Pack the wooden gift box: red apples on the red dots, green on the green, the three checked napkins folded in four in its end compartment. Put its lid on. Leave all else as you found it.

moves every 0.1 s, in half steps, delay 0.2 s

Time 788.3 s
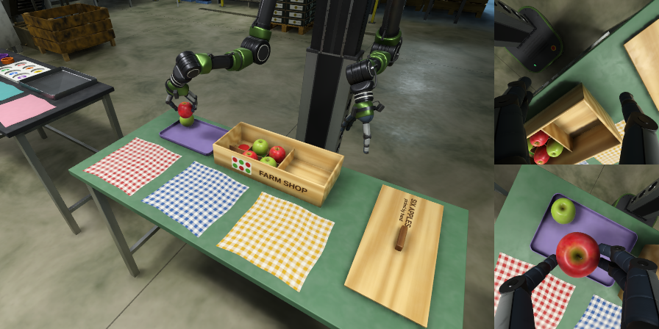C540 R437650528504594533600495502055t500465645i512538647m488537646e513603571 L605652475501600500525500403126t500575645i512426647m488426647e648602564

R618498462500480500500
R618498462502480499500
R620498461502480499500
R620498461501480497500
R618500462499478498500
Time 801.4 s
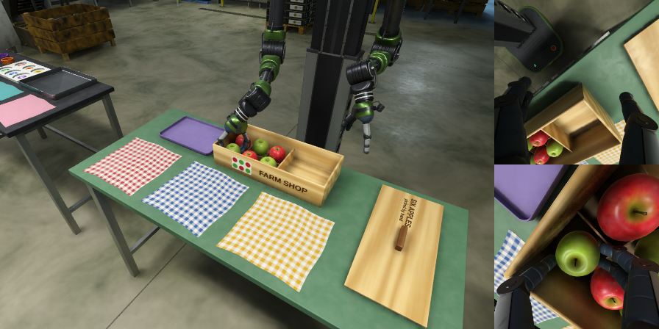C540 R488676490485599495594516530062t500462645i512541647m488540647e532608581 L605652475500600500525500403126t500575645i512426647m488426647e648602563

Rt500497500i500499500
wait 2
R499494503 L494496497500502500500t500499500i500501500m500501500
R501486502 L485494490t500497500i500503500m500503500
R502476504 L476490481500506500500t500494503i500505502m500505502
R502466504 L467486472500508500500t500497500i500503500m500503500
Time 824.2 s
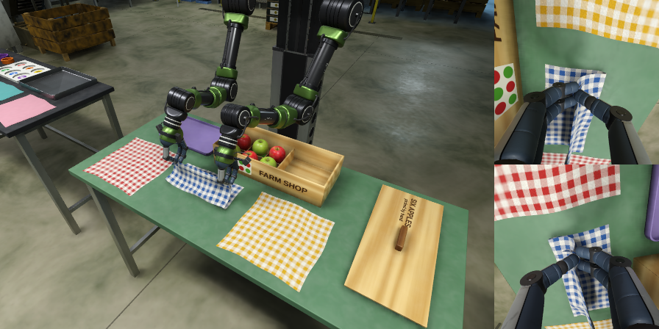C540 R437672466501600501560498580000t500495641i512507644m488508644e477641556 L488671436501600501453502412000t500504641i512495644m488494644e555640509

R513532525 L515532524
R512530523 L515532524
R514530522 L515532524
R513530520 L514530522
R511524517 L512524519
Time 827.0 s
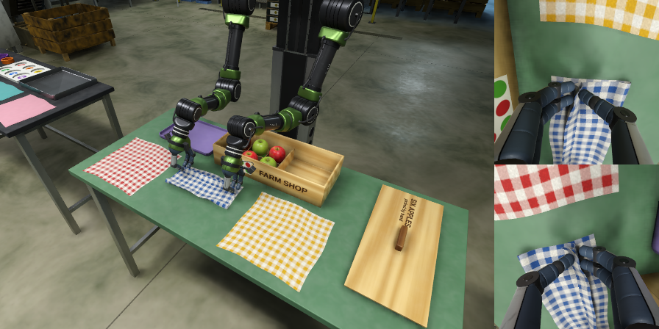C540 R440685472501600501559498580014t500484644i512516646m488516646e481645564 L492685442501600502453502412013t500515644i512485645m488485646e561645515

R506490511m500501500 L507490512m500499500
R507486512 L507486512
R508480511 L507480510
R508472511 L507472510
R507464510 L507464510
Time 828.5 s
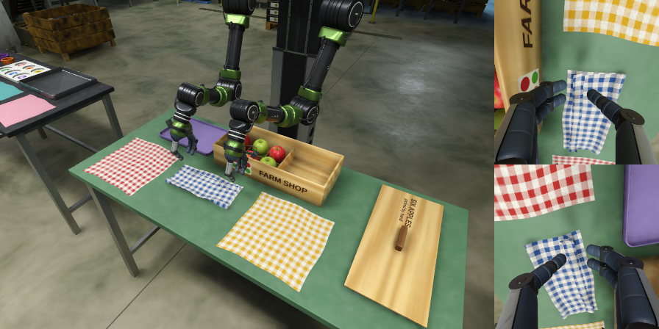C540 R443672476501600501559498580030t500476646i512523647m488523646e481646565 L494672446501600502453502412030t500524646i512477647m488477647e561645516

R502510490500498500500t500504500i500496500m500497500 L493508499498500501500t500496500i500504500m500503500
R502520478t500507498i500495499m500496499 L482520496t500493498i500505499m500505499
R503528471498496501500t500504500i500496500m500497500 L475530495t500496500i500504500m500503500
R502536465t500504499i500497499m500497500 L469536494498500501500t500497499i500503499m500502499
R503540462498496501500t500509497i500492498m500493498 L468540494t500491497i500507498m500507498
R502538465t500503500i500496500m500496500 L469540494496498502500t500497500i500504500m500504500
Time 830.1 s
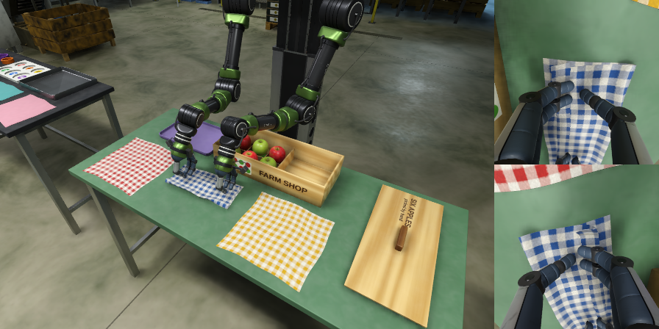C540 R443687464500600500556500583001t500492643i512509645m488510645e481643560 L485687443499600500453500411010t500514645i512488646m488487646e558644515

hold
Rt500498501i500503501m500503501 Li500498501
Rm500503501 Li500497501
R502502504t500495501i500507501m500507501 Lt500503500i500494501m500495501
R503502505 L502500504i500494500
R504502507t500491501i500510501m500510501 L504500507t500505500i500491500m500494500
R506502508t500491501i500509501m500509501 L505500509i500492500m500494500
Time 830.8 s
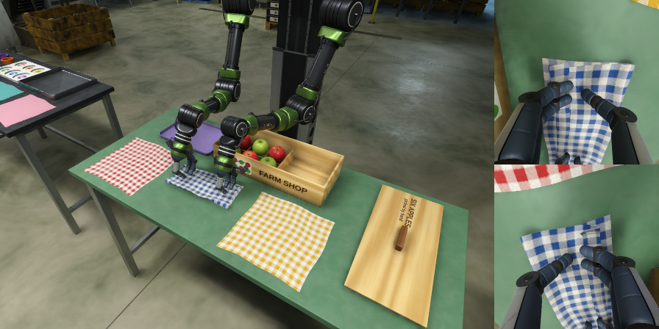C540 R443687464500600500556500583010t500486645i512513646m488513646e481643560 L485687443499600500453500411012t500515645i512487647m488486646e558644515

R506502508t500489501i500511501m500511501 L505500509t500505500i500491500m500492500
R505502509t500490501 L504500507t500504500i500493500m500493500
R505502509t500488501i500511501m500510501 L504500507t500506500i500492500m500491500
R505502509t500489500m500509500 L505500509t500504500
R505502509t500488500i500511500m500510500 L505500509t500505500i500492500m500491500
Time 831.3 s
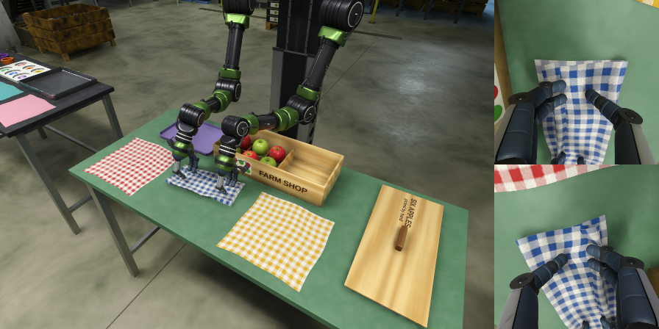C540 R444687465500600500556500583029t500477645i512523646m488524647e481644561 L485687445499600500453500411029t500522645i512476646m488478646e559645516

R506502511t500489500m500509500 L505500509
R507502510i500510500m500508500 L505500509t500505500i500493500m500492500
R507502510t500501500i500502500m500502500 L505500509t500504500
R505502509t500503500i500499500m500499500 L505500509t500506500i500494500m500493500
R505502509t500502500 L506500506t500504500i500495501
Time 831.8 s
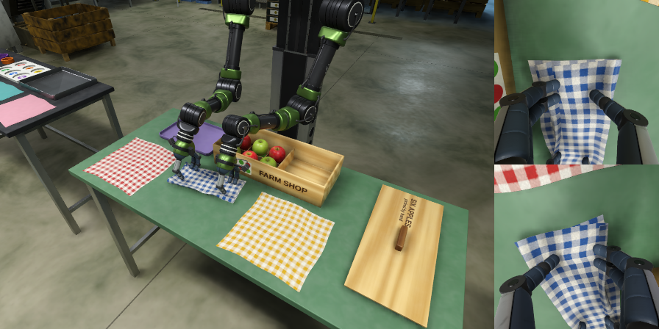C540 R445687467500600500556500583051t500465645i512533646m488533646e482645562 L486687446499600500454500411045t500529646i512467646m488468646e560645517

R505502509t500498500i500502500m500502500 L506500506t500506500i500494501m500493501
R506502511t500496500i500504500 L505500509t500504500
R506502511t500493501i500507501m500506501 L505500509t500505500i500494500m500493500
R506502511t500493501i500507501m500507501 L505500509t500505500
R505502509t500492500i500509501m500509501 L505500509t500508500i500493500m500493500
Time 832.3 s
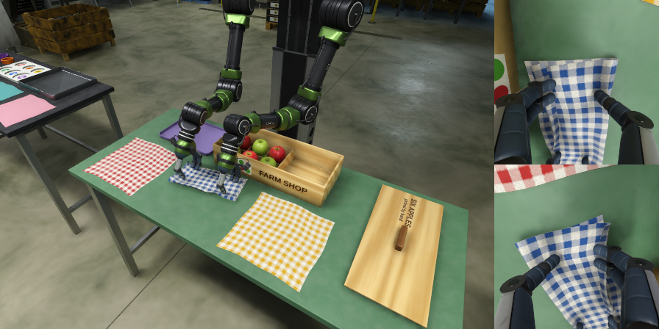C540 R446687468500600500556500583051t500465645i512533646m488533646e483645563 L487687448499600500454500411058t500536645i512461647m488461647e561646518

R505502509t500490500i500512501m500511501 L505500509t500508500i500494500
R505502509t500490499i500512500m500511500 L505500509
Rt500497500 Lt500505500m500498500
Ri500505500 Lt500498500i500501500m500501500
R502502504t500508500i500494500m500495500 Lt500489499i500508500m500508500
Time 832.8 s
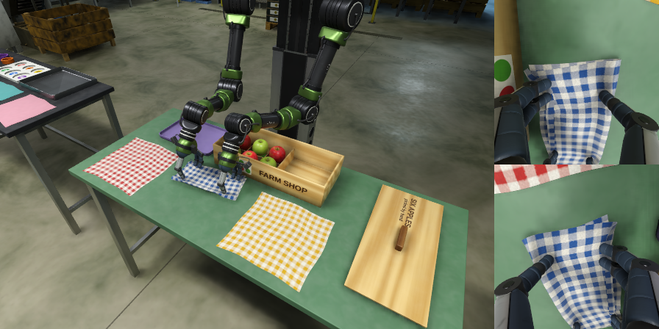C540 R447687469500600500556500583070t500455645i512543647m488543647e483646565 L488687449499600500453500411072t500543645i512454646m488454646e562646519

Rt500517498i500485499m500486499 Lt500480497i500515499m500514499
Rt500525496i500478498m500478498 Lt500478496i500518499m500518499
Rt500520496i500481498m500481498 Lt500487498m500513499
Rt500511498m500487498 Lt500495500m500508500
Rt500504500i500492499m500492499 Lt500498501i500505500m500505500
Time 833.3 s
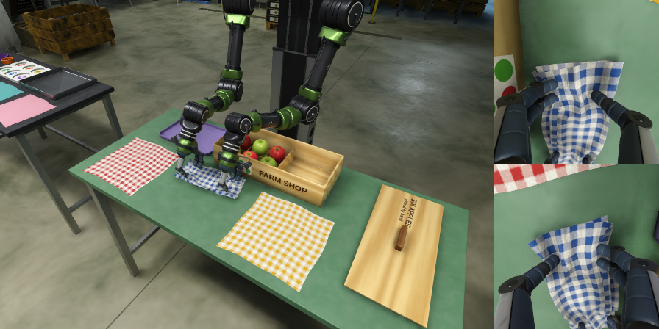C540 R447687470500600501556499583047t500470644i512534646m488534646e483646565 L488687450499600500453500411043t500526643i512467646m488466646e562647520

Rt500500502i500496501m500496501 Lt500500501i500503500
Rt500498502i500499501m500499501 Lt500501501i500501500
Rt500498502i500500501m500500501 Li500500501m500501501
Ri500500501 Lt500501502i500499501m500500501
Rt500499501 Lt500501501
Rm500501501
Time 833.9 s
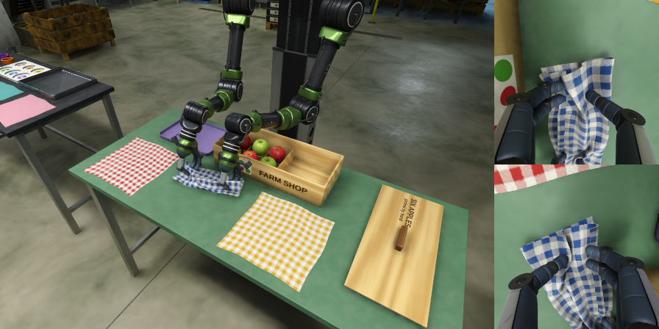C540 R447687470500600500556500583025t500479644i512521645m488520645e483646565 L488687450499600500453500411030t500522644i512475646m488475646e562647520

hold
R501498502t500498501i500502501m500502501 L500498500m500499500
R500492500t500492501i500508501m500508501 L500492500t500507501i500494501m500494501
R500480500t500493501i500507501m500507501 L499480498t500508501i500495501m500495501
R499464498t500485500i500515500m500515500 L498462496t500515500i500489500m500489500
R501450497t500495500i500505500m500505500 L497450495t500506500i500496500m500496500
R501442497t500494500i500506500m500506500 L497442495t500505500i500496500m500496500
R501440497t500501500i500499500m500499500 L497442495t500499500i500501500m500502500
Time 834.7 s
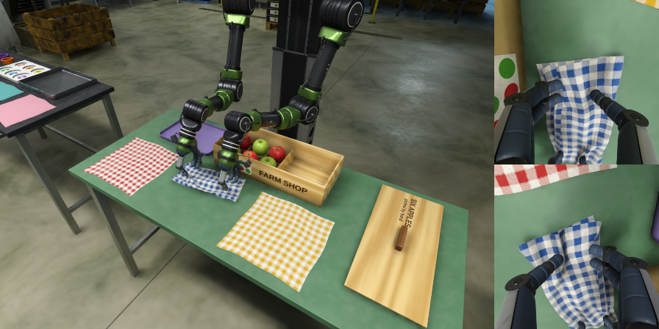C540 R447684470500600500556500583043t500469646i512529647m488529647e483646565 L487684449499600500453500411046t500531646i512469647m488469647e561646519

R499442498 L496440493
R499446498t500502500 L497446495
R500458500t500506499i500495499m500495499 L498458496t500493499i500506499m500505499
R500472500t500501500i500499500m500499500 L499472498t500498500i500502500m500502500
R501486502 Lm500501500
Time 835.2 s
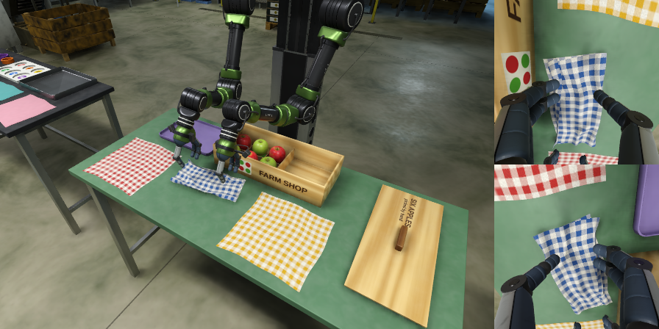C540 R446672469500600500556500583049t500466646i512532647m488532647e482644561 L486672448499600500454499411050t500534645i512467647m488467647e558644516

Lm500499500
hold
L501498502
hold
Rt500499500i500501500m500501500 L503498501
R503500501500504500500 L507496496
R506500499500508500500t500498500i500503500m500503500 L515496490500498500500t500498500i500502500m500501500
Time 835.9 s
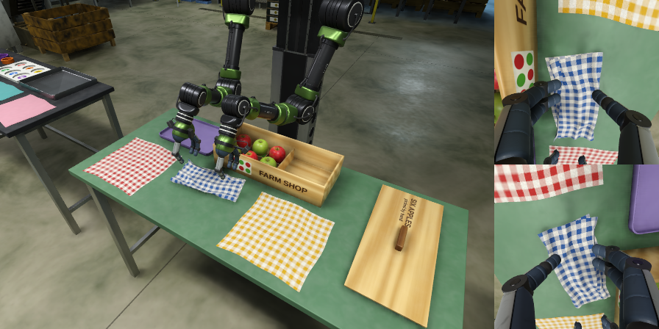C540 R446669469500600500556500583046t500467646i512531647m488531647e481644560 L486668447499600500453500411046t500532645i512469647m488469646e557643515

R509502495500514500500 L526494481500496500500t500495499i500504499m500504499
R511502494498520501500t500496500i500505500m500505500 L535490472500494500500t500499500i500502500m500501500
R514504493498526501500 L545488465500494500500t500492498i500507498m500506499
R518506491500532500500t500494500i500506500m500506500 L553486459500494500500t500501500i500500501m500499500
R519508490500538500500 L555486455499494498500t500494499i500505499m500505499
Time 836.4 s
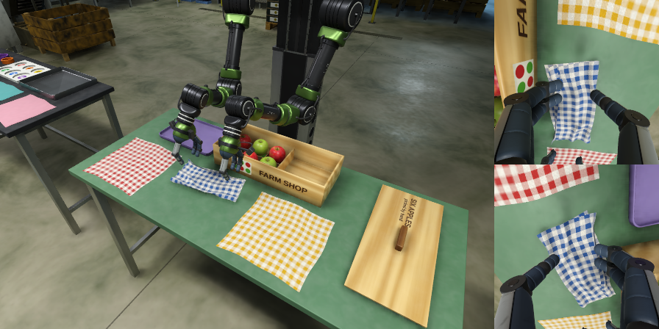C540 R447669468500600500564500577053t500464646i512535647m488535647e482643559 L491667443499600500456500410041t500529645i512472646m488471646e558644514

R521508489500542500500t500494500i500506500m500505500 L557486454499492498500t500501501i500500501m500500501
R522510491501544502500t500495500m500505500 L555486455500492500500t500497500i500503499m500502500
R522510491501544502500t500494500i500506500m500506500 L554486458500492500500t500491498i500508498m500507499
R523510488500542500500t500495500i500505500m500505500 L547488461500494500500t500501500i500500501m500500501
R523508488500542500500t500494500i500506500m500506500 L540490468t500496500i500504500m500504500
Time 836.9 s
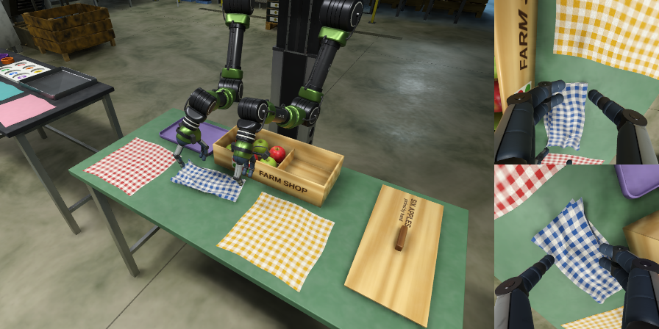C540 R452671465500600500584500555068t500457646i512542647m488542647e484642556 L502665433500600500461500408033t500525645i512476646m488474646e561643510

R521508489500542500500t500495500i500505500m500505500 L529492478500496500500t500503502i500498501m500500501
R521508489500544500500t500494500i500506500m500506500 L519494488t500498500i500502499m500502499
R521510489500544500500t500495500i500505500m500505500 Lt500502501i500498501m500500501
R521510489500544500500t500494500i500506500m500506500
R521508489500542500500t500495500i500505500m500505500
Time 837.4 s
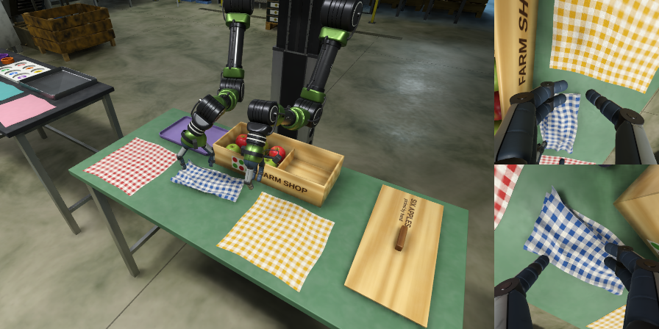C540 R456674462500600500597500524085t500448646i512550647m488550647e486639550 L510663427500600500463500407027t500522645i512479646m488478646e563643507

R521508489500542500500t500494500i500506500m500506500 Lt500501500
R519508490500542500500t500495500i500505500m500506500
R522510491500542500500t500494500i500507500m500507500
R522508491500542500500t500495500 Lm500500499
R519510490500540500500t500495500i500506500m500505500
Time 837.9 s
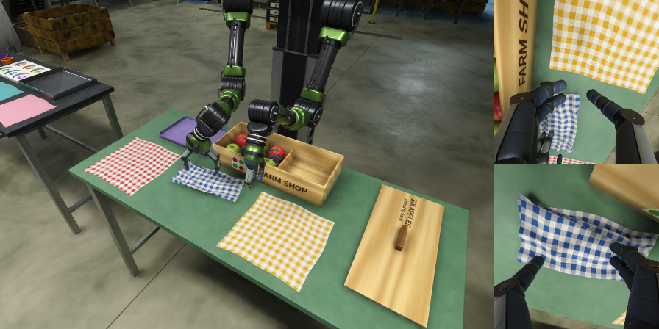C540 R461676459500600500600500492101t500440646i512558647m488559647e488635544 L510663427500600500464500407030t500524645i512477647m488477647e563643507

R516516492500536500500
R512524493500528500500t500498500m500503500
R510532497500520500500
R506534499
R504532503
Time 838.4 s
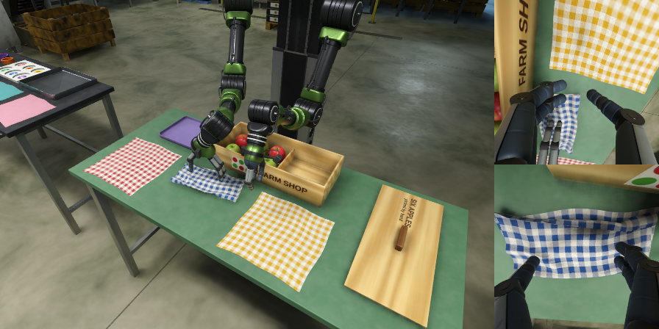C540 R465680457500600500594500465114t500434646i512565647m488565647e489630537 L510663427500600500464500407030t500524645i512477647m488477646e563643507

R502528504499502498500
R501522502
R499516503
hold
hold
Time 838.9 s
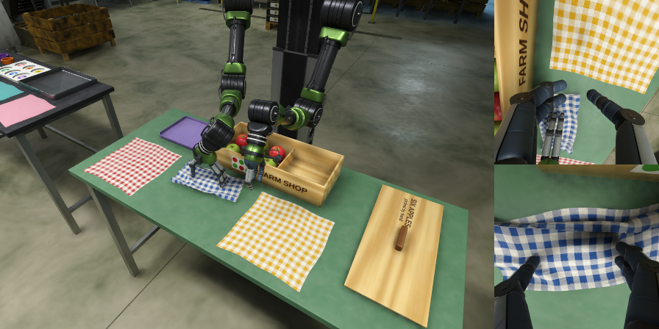C540 R465686457501600500592499462115t500434646i512565647m488566647e489629536 L510663427500600500464500407030t500524645i512477647m488477646e563643507

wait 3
L498498501
hold
Rt500499500
hold
hold
Rm500499499
R499502503t500501499
R498502501500498500500
R499504498499494498500m500501500
R496502493499490498500
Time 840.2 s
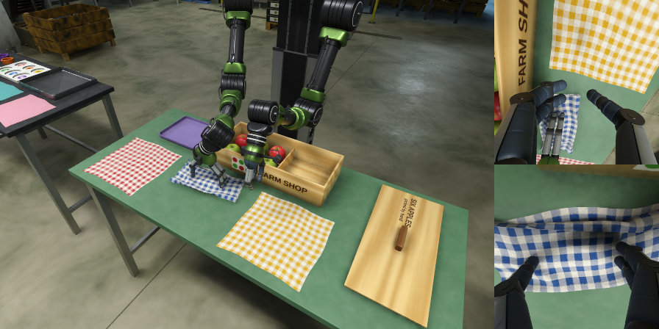C540 R465687456500600500592499462115t500433645i512565647m488565646e489629536 L510663427500600500464500407030t500524645i512477647m488477646e563643507

R495502487500486500500t500500501
R492502481500480500500t500501501
R491502475500474500500
R489502470500470500500t500502501
R487502466500466500500
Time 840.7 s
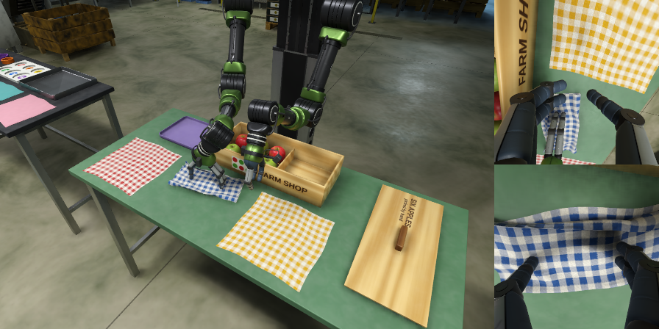C540 R465687454501600500595499469116t500432645i512566647m488566646e489628535 L510663427500600500464500407030t500524645i512477647m488477646e563643507

R486502465499464498500
R486502465499462498500i500499500
R487502466499462498500t500502501
R488502468497462499500
R488502473497462499500
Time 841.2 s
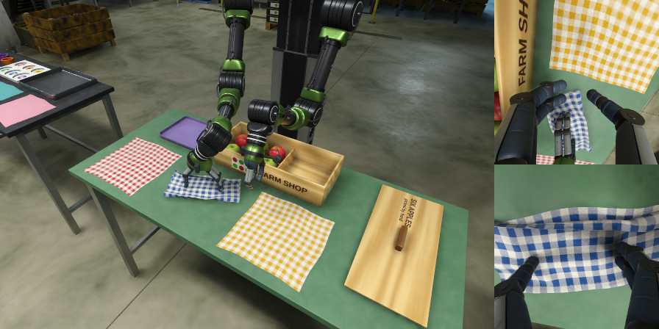C540 R462687446501600501600499493116t500433645i512566647m488566646e488624531 L510663427500600500464500407030t500524645i512477647m488477646e563643507

R491502480499462498500
R494502485499462498500
R497502490500462500500
R499502494500462500500
R501502497499462498500
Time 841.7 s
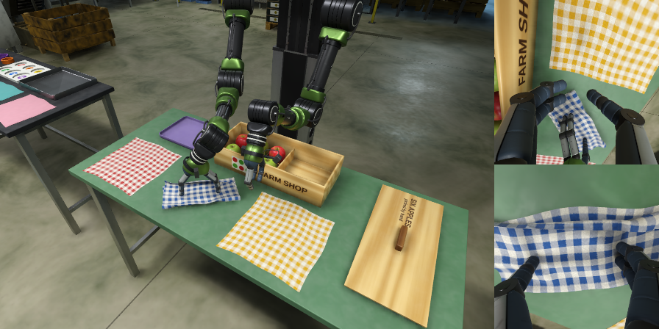C540 R460687440500600500598500521115t500433646i512566647m488566646e487622530 L510663427500600500464500407030t500524645i512477647m488477646e563643507

R502502499501462497500
R502502499501460497500
R502504499500460500500t500501500
R502504499500462500500
R502502499499462498500
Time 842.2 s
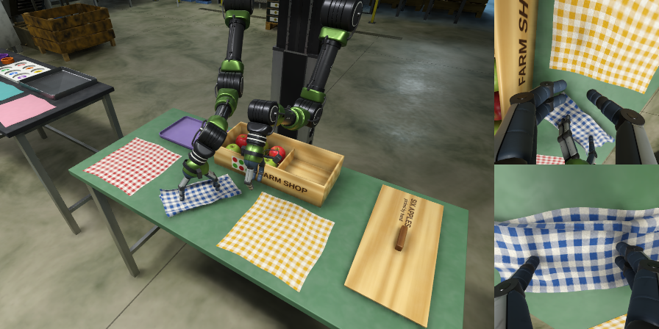C540 R460687439500600500589500545115t500434646i512566647m488566646e486625533 L510663427500600500464500407030t500524645i512477647m488477646e563643507

R500502500501462497500
R501502502502462499500
R501502502502464499500
R503502501500468500500
R502502499500472500500
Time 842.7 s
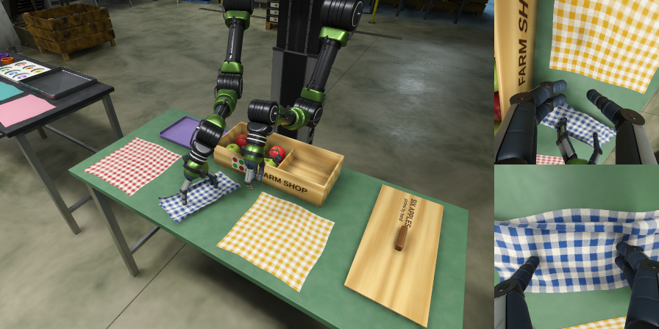C540 R460687438500600501571499570115t500434645i512566646m488566646e485628536 L510663427500600500464500407030t500524645i512477647m488477646e563643507

R502502499502476499500
R501502502502480499500
R499502503501486497500
hold
R500502504502496499500
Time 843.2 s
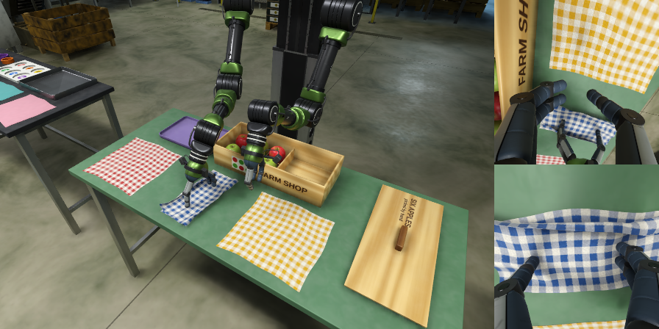C540 R460687437500600501555499583115t500434645i512566646m488566646e484629537 L510663427500600500464500407030t500524645i512477647m488477646e563643507

hold
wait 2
R500500504
R498496505
R496492509
R492492515
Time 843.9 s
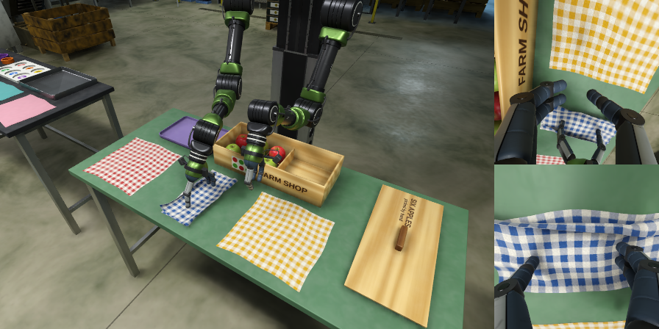C540 R460687437500600501552499585115t500433645i512566646m488566646e484630538 L509663427500600500464500407030t500524645i512477647m488477646e563643507

R492492523
R492494527t500499500
R491496530
R491498530
R493498529
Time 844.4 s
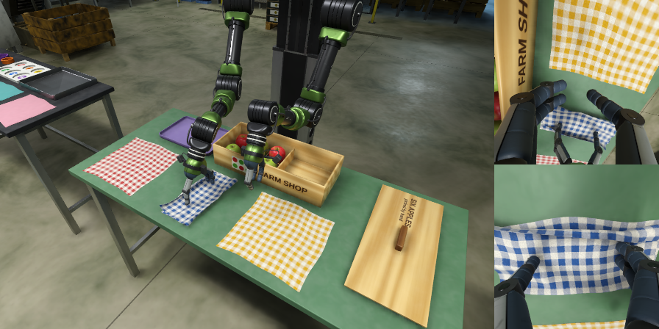C540 R459686440500600501552499585114t500434646i512566647m488566646e484632540 L509663427500600500464500407030t500524645i512477647m488477646e563643507

R494500532
R496498531
R499500532
R501498531
R501500531
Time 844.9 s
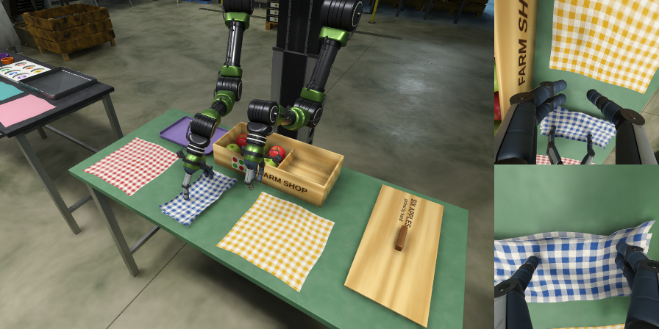C540 R458686447500600502552499585115t500433646i512566647m488566646e484636546 L509663427500600500464500407030t500524645i512477647m488477646e563643507

R498498530
R494500531
R490498528
R485498528
R482498525
